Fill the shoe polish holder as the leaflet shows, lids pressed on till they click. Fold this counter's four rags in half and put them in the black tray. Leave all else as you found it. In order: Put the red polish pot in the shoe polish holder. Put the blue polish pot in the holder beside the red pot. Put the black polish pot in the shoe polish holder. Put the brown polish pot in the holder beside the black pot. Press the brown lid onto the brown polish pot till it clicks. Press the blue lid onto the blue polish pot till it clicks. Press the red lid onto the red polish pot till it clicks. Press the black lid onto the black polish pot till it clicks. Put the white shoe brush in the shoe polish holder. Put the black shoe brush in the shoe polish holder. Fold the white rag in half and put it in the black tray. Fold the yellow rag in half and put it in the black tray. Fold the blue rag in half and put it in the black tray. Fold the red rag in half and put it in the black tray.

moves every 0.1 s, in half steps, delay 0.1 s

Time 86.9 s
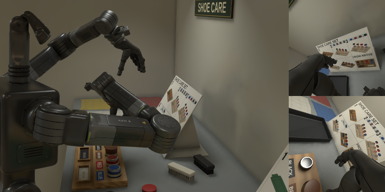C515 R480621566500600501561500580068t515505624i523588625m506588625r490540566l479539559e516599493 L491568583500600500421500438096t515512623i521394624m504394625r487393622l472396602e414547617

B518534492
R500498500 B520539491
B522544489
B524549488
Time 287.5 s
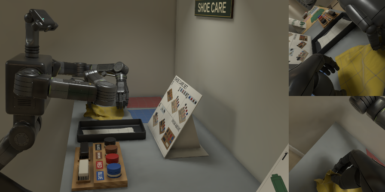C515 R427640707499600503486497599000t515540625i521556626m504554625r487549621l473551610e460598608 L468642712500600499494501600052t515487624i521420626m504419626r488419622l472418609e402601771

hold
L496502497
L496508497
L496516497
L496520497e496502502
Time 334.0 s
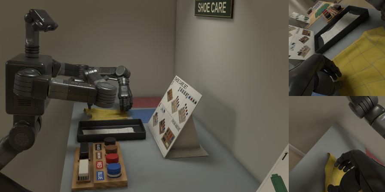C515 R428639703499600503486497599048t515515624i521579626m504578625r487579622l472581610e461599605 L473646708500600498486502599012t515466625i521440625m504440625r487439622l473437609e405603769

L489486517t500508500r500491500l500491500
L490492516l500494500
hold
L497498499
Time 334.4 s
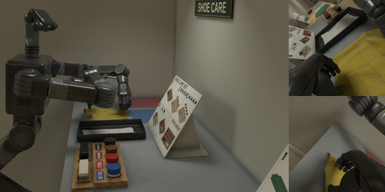C515 R428639703499600503486497599048t515515624i521579626m504578625r487579622l472581610e461599605 L472644711500600498486502599032t515476624i521430625m504430625r487429622l473428609e403602770

hold
L498502496
L499508498
L499516498
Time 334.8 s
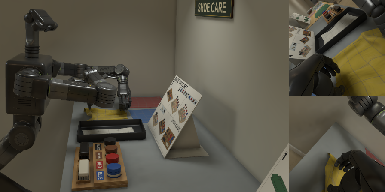C515 R428639703499600503486497599048t515515624i521579626m504578625r487579622l472581610e461599605 L472645711500600498486502599032t515476624i521430625m504430625r487429622l473427609e403602770

L499518498
L497520499
L497518499
L499516498
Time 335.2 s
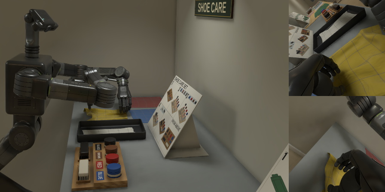C515 R428639703499600503486497599048t515515624i521579626m504578625r487579622l472581610e461599605 L472649711500600498486502599032t515476624i521430625m504430625r487429622l473427609e403604770

L499514498
L498512496
L499508498
L499504498
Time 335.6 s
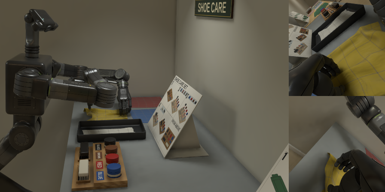C515 R428639703499600503486497599048t515515624i521579626m504578625r487579622l472581610e461599605 L472652711500600498486502599032t515476624i521430625m504430625r487429622l473427609e403605770

L499502498t500498500m500501500r500502500l500502500
L498502496t500496499r500505500l500505500
L499502494t501488497i500504499m500502499
L500502491t502476494i499510498m500505499
L499500489t503466487i499516495m500508497
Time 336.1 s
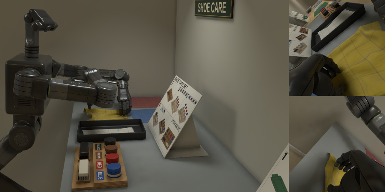C515 R427639703500600503486497599048t515515624i521579626m504578625r487579622l472581610e461599605 L472652711500600498486502599029t515474624i521431625m504431625r487433622l472431609e403605769

L500498491t503473488i499515496m500508498r500502500l500501500
L498498492t502484492i500511497m500507498r500504500l500503500
Lt502488495r500504500l500504500
Lt502490496m500504500r500504500l500504500
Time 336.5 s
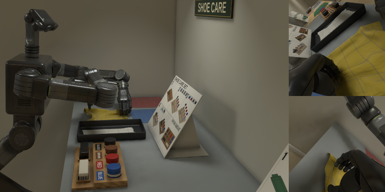C515 R428639703499600503486497599048t515515624i521579626m504578625r487579622l472581610e461599605 L472653710500600498486502599000t516451617i521439623m504439622r487436622l472433609e404606769

Lt501493497i500510497r500504500l500504500
L498498496t500498500i500508498m500502500l500503500
Lt500502502i499505499m500500501r500503500l500503500
Lt500499500i499507498m500501500
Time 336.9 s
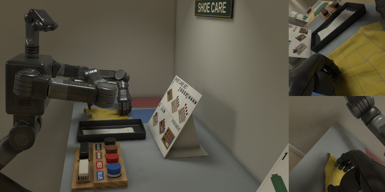C515 R428639703499600503486497599048t515515624i521579626m504578625r487579622l472581610e461599605 L472652710500600498486502599000t517452619i521439624m504440624r487441622l472439609e404606769

L499496498t500496499i499508498m500502500
Lt501488495i500511496m501505498
L499494498t503482491i499515494m501506497
Lt503481490i499516494m500506498r500501500l500501500
L499494498t503480489i499517493m500506497l500502500
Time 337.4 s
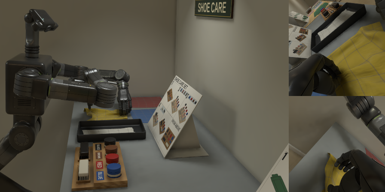C515 R428639703499600503486497599048t515515624i521579626m504578625r487579622l472581610e461599605 L472652709500600498486502599000t516452620i520439625m504442624r487442622l472440609e404606769

L499496498i500518493r500502500
Lt503480489m501507497
hold
Lr500501500l500501500
Lt502482490i498518493
Lt502482491i498517494m500506498
Lt502483491
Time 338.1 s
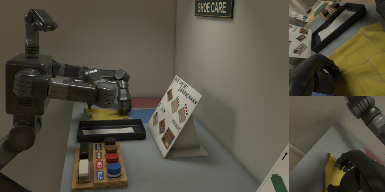C515 R428639703499600503486497599048t515515624i521579626m504578625r487579622l472581610e461599605 L472652709500600498486502599000t516451620i521439625m505443624r488445622l472443609e404606769

Lt502484492r500501500
Lt502485493i500516495l500501500
L499494498t502486494i500515495
L501488497t502487494m500505498
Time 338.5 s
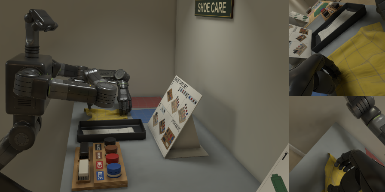C515 R428639703499600503486497599048t515515624i521579626m504578625r487579622l472581610e461599605 L472652709500600498486502599000t516452620i521440626m505443624r488446622l472444609e404606769

L502482499t501488495i499514495r500501500l500501500
L504476500t501491496i498513496
L504474500t501492497i498512496m500504499
L506470499t500493497i499511496
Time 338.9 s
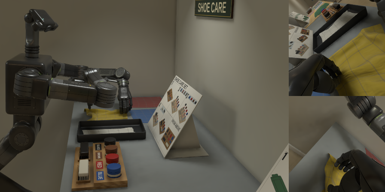C515 R428639703499600503486497599048t515515624i521579626m504578625r487579622l472581610e461599605 L473649710500600498486502599000t516452621i521440626m504443624r488447622l472445609e404605769

L506470499t501494498r500501500
L509472500t501496499i500509497m500503499l501501500
L509474500t500497499
L512474501i499508497
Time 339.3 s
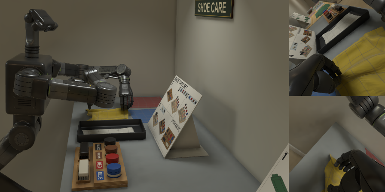C515 R428639703499600503486497599048t515515624i521579626m504578625r487579622l472581610e461599605 L475644710500600498486502599000t516453621i522440626m504443625r488447622l472445609e406603769

L510474502t500498500m500502499e511484499
L509476500t500499500i499507498
L506480499t500499500
L505486497t500499499
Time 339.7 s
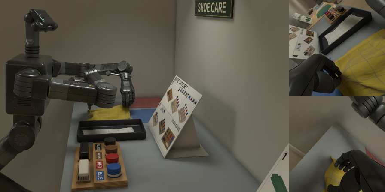C515 R428639703499600503486497599048t515515624i521579626m504578625r487579622l472581610e461599605 L477639710500600498486502599000t516454622i522441626m504443625r488448622l473446609e408601768

Lt500501500i499505498
Li499504499r500501500
Lm500501500
Lt501498500i500504499
hold
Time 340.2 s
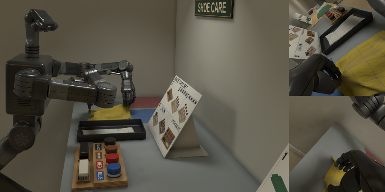C515 R428639703499600503486497599048t515515624i521579626m504578625r487579622l472581610e461599605 L478638710500600498486502599000t515456622i521442626m504444625r488448622l473446609e409600768

hold
Ll500501500
Lt500499500i500503499
R500500500t500499500i500501500m500501500r500501500l500501500 Lt500501501
R501506502 Lt500502501i500502500
R505514506 Lr500501500
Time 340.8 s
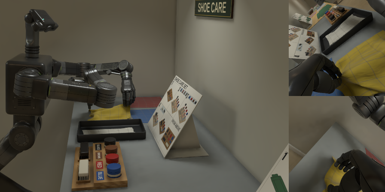C515 R428639703499600503486497599048t515515624i521579626m504579625r487579622l472581610e461599605 L478638710500600498486502599000t515457623i521443625m504444625r488448622l473447609e409600768

R506520508 Ll500501500
R510524511
R508526512 Lr500501500
R511524512
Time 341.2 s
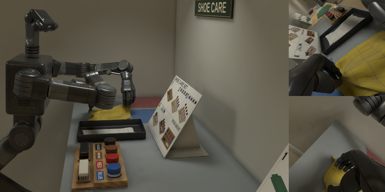C515 R429643705499600503486497599049t515515624i521579626m504579625r487579622l472582610e460601606 L478638710500600498486502599000t515458624i521444626m504445625r488449622l473447609e409600768

R508524512
R510524511
R506522508
R505518506
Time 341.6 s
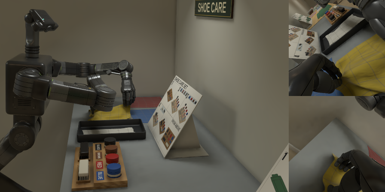C515 R431648708499600503486497599049t515515624i521579626m504579625r487579622l472582610e459604608 L478638710500600498486502599000t515458624i521444626m504445625r488450622l473448609e409600768

R501516502
R500514500
R499508498
R499504498
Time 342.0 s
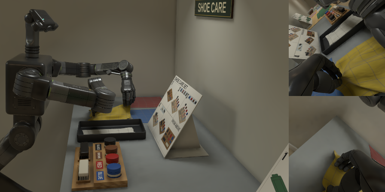C515 R432652709499600503486497599050t515514624i521579626m504579625r487579622l472582610e458606608 L478638710500600498486502599000t515458624i521444626m504445625r488450622l473448609e409600768

R498504496
R497504499t500504500i500498500m500499500r500496500l500496500
Rt501510499i500495499m500498500r500494500l500494500
R499504503t502521496i499490498m500495499
R497504504t503533492i499485497m500492498l501497500
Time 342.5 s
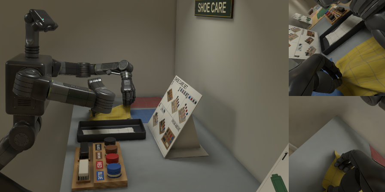C515 R432652709500600503486497599049t514514624i521577626m504578625r487576622l472578610e458606608 L478638710500600498486502599000t515458624i521444626m504445625r488450622l473448609e409600768

R497502506t503535489i499483496m501490498r500497500l501497500
Rt502520494i500488498m501491499r500494500l500494500
R499498503t500504500m500493500r500492500l500492500
R498498501t499493505i500499502r500492500l500492500
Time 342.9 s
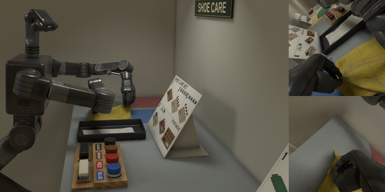C515 R432653710499600503486497599000t517549615i520560622m504568623r487571622l473573610e458607609 L478638711500600498486502599000t515458624i521444626m504445625r488450622l473448609e409600768

R497498504t499492504i500501501l500496500
R497498504t499487505i500505502m500502501r500501500l500501500
R497498504t499485505i501508502m500503502
R497498504t499485504i501508502r500504500l500503500
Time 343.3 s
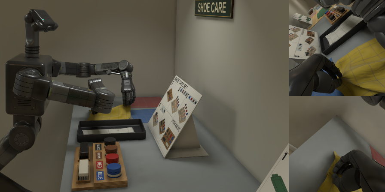C515 R432653711499600503486497599005t516541620i520559623m504564624r487564622l472567610e457607610 L478638710500600498486502599000t515458624i521444626m504445625r488450622l473448609e409600768

R499500503i501504502m500499501r500500499l500500499
R500502500t499487503i500501501l500499500
R499502498t499494502m500499500r500496500l500496500
R500502500t500503500i500496499m500498499r500494500l500495500
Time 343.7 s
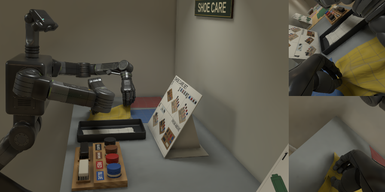C515 R431652712499600503486497599016t516534623i521566626m504565625r487566621l472568609e457606611 L478638711500600498486502599000t515458624i521444626m504445625r488450622l473448609e409600768

Rt501511497i500492497m500497498l500495500
Rt501514496i500491497m500496498
Rt500510497i499495498m500497499
Rt500503499i500499500m500499500r500499500l500499500
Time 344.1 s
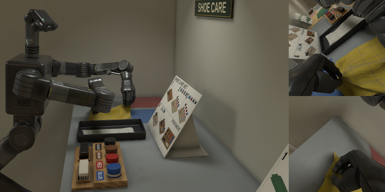C515 R432653712499600503486497599003t516542621i521559623m504563624r487561621l472563609e457606612 L478638710500600498486502599000t515458624i521444626m504445625r488450622l473448609e409600768

R497498499t500497502i500501501m500500501l500499500
Rt499494502i500502501r500498500l500498500
Rt499495502i500503501
R498498496t499495501i500503501r500500501l501500500
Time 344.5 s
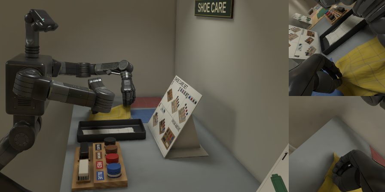C515 R432653713499600503486497599002t516542622i521558623m504561624r487559621l472561609e457607612 L478638710500600498486502599000t515458624i521444626m504445625r488450622l473448609e409600768

R497498495t500494502i500503502m500501501r500502500l500502500
R499498494t500487503i500508502m500506501r500508500l500508500
R500498491t500489502i500506501m500503501r500506500l500505500
R500498491t499484502i500509500m500505500r500507500l500507500
Rt499484502i500507500m500503500r500504500
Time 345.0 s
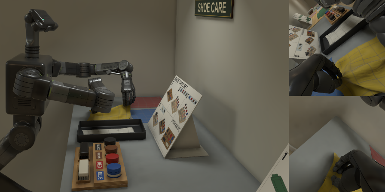C515 R431652712499600503486497599013t516536623i521563625m504565625r487565622l472566609e457606611 L478638711500600498486502599000t515458624i521444626m504445625r488450622l473448609e409600768

Rt499485501i501506500
R500500496t500488501i500501500
Ri500499500
Rt500498501i500501500r500498500l500498500
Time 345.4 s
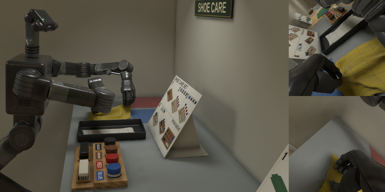C515 R431652712499600503486497599030t515524624i521570625m504568625r487569622l472570609e457606611 L478638710500600498486502599000t515459624i521444626m504445625r488450622l473448609e409600768

Rt501507499i500498499m500498499r500496500l500496500
R500498496t501515497i500495499m500497499
R499492498t501515497i500494499m500497499
R498486496500500500500t501510498i500497500
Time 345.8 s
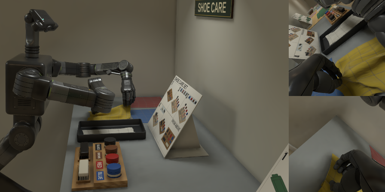C515 R432652711499600503486497599024t515528623i521568624m504566624r487565622l472567609e457606611 L478638710500600498486502599000t515459624i521444626m504445625r488450622l473448609e409600768

R496480488t500499500i500501500m500501500r500502500l500502500
R496482479t499490502i500504501m500504501r500505500l500505500
R499486471t499481503i500511501m500510501r500511500l500511500
R501490470t499489502i500505501m500504501r500505500l501505500e509490478
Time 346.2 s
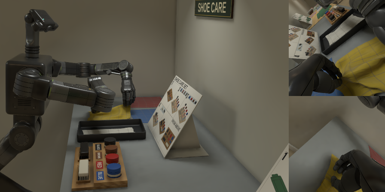C515 R432649710500600503486497599017t516534622i521566624m504566624r487567622l472568609e458605609 L478638711500600498486502599000t515459624i521444626m504445625r488450622l473448609e409600768

R501498472t500489501i500507500m500507500r500507500l501507500
R501504479t500491500i500507500m500507500r500507500l500507500
R500510487i500506500
R499512494
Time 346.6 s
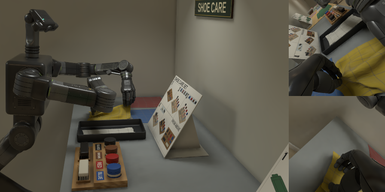C515 R432649705499600503486497599042t515518624i521576625m504576625r487577622l473578610e459604605 L478638710500600498486502599000t515459624i521444626m504445625r488450622l473448609e409600768

R498514496r500501500
R499512498
R499508498
hold
